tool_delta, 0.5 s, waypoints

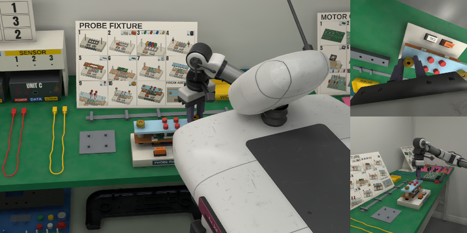R 96 1087 1463, 0 100 1, -79 1 -61, 26. Camera 1205, 2 60 80, 100 -3 0

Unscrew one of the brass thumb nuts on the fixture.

R500500502500500502497
